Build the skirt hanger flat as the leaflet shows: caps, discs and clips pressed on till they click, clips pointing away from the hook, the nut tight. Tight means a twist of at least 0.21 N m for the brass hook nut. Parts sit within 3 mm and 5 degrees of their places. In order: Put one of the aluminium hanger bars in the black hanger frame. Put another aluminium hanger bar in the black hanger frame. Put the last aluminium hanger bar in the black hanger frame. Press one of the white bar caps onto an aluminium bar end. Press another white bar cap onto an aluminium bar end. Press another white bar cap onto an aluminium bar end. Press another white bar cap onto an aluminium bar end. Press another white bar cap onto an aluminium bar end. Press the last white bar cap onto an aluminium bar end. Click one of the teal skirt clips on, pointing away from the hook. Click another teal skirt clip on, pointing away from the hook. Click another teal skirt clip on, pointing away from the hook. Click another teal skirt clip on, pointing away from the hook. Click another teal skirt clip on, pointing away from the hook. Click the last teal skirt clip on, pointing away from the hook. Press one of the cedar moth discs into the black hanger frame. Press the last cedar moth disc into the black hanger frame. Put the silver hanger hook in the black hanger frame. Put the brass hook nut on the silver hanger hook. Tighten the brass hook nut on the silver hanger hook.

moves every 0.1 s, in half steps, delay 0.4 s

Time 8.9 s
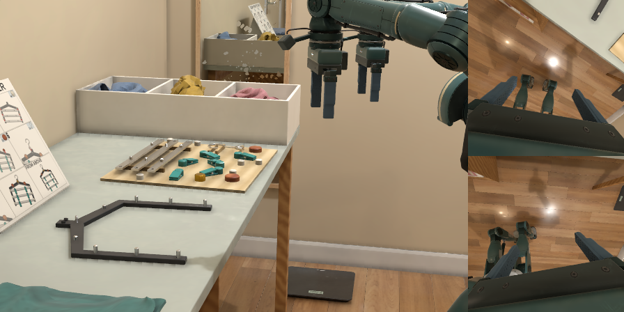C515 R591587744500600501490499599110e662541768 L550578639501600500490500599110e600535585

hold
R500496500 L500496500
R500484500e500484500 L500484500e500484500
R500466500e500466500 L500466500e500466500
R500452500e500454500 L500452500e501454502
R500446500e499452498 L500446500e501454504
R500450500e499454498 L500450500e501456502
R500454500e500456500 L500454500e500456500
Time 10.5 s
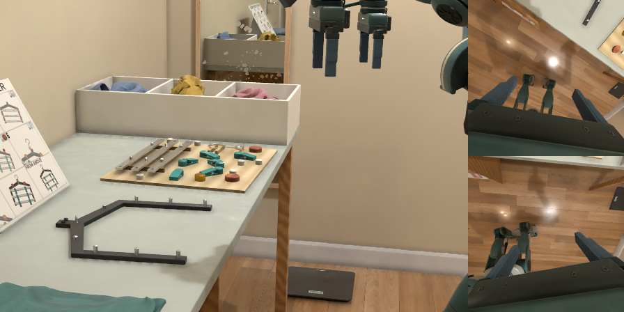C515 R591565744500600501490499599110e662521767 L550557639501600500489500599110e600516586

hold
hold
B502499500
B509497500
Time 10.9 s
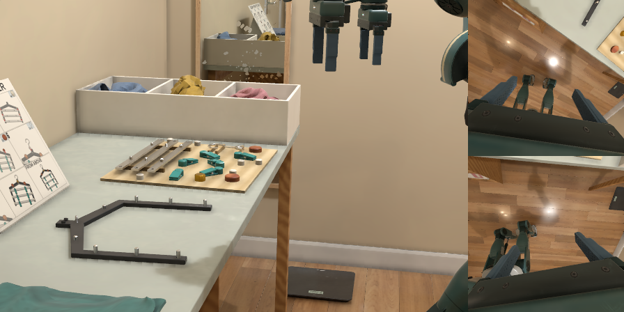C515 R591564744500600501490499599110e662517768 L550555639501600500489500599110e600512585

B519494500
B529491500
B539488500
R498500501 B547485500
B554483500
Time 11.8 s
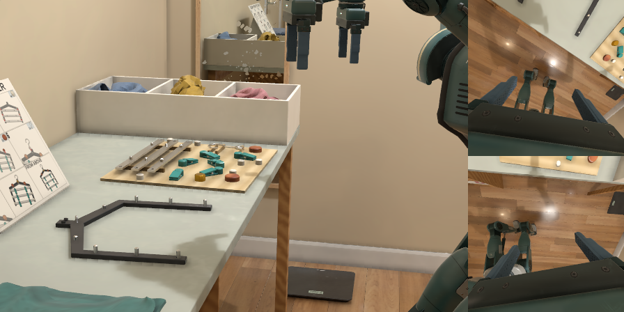C515 R578564747500600501490499599110e646517771 L536555642500600500489500599110e584512589

B567479500
B566479500
B562481501
B557482501
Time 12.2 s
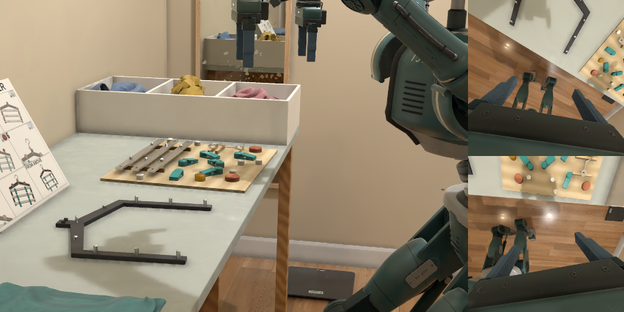C515 R551564752500600501490499599110e619517777 L510555648501600500489500599110e557512594

B550484500
B542486500
B533490500
B524493500
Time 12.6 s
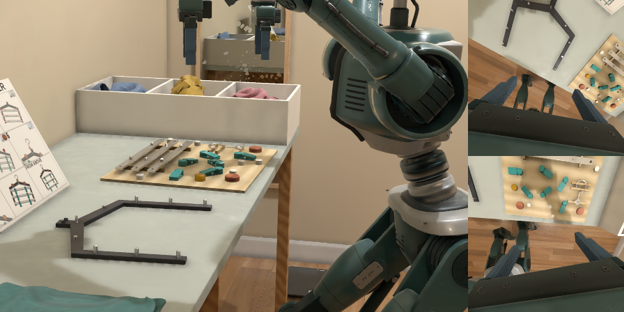C515 R519564759500600501490499599110e591517783 L478555654501600500489500599110e529512600

B514496500
hold
hold
hold
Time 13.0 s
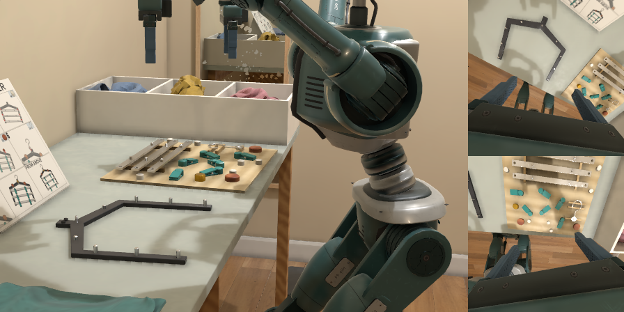C515 R500564763500600501490499599110e572517787 L459555658501600500489500599110e510512604

hold
hold
hold
hold
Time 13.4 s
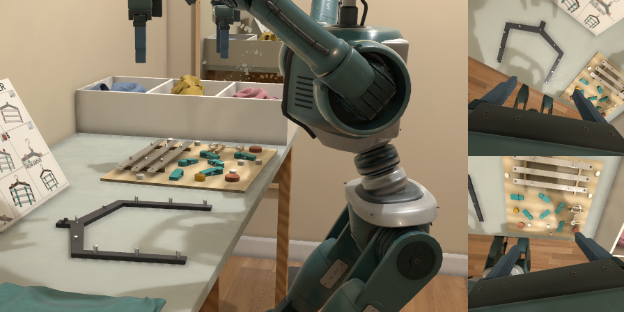C515 R497564764500600501490499599110e568517787 L456555659501600500489500599110e506512605

R498504501500496500500
R494510502500492500460
R488518502500484500460
R482526504500478500460
R476536505500470500460
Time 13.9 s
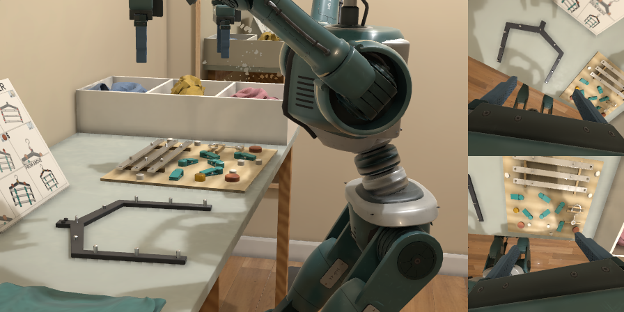C515 R497564763500600501490499599110e569517787 L456555659501600500489500599110e507512605

R471546507500464500460
R463556510500462500460
R457564512500462500462
R456568513500462500500
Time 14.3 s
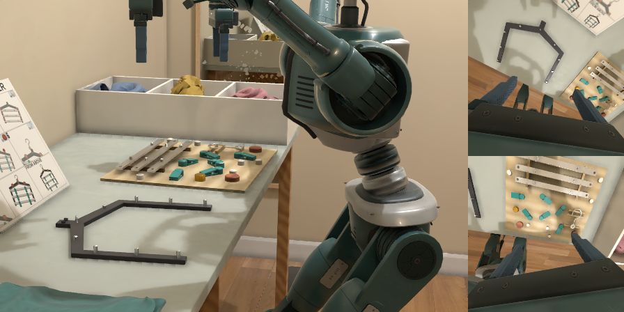C515 R495567764500600501479499598092e566520789 L456555659501600500489500599110e506512605

R453570511501462502500e455536517
R453570511501462502500e456536514
R453570511499460503500e456542513
R454570513498460501500e457542510
